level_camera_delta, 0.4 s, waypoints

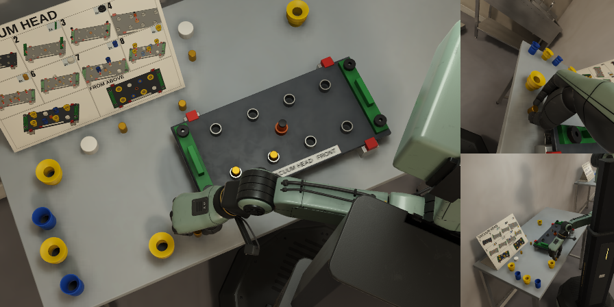R -63 1373 302, 1 100 0, -100 1 -2, 7, tips 20 36 148, 21 72 150, 8 52 90, -13 49 79. Base. Camera 2245, 1 94 33, 100 -1 0

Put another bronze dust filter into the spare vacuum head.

R500500500500500500493t501509498i502491497m500500497r500500497 B500500500
